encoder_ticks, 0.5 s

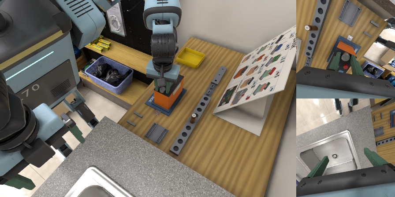R joints 136 26 -85 93 -67 103 -109, 461 -101 328, 0 0 -100, 0 100 0, 110. L joints -18 130 29 121 108 -60 161, 414 312 125, -1 0 -100, -93 -37 0, 32. Torso joints 442. Base. Camera 701 -58 692, -42 42 -80, 76 65 -6
3599,2345,1075,3111,1282,3221,806,110,1839,3524,2375,3425,3274,1363,3884,32,442,0,0,2048

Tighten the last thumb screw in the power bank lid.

3599,2345,1076,3111,1282,3221,806,110,1839,3524,2375,3426,3272,1362,3874,12,442,0,0,2048
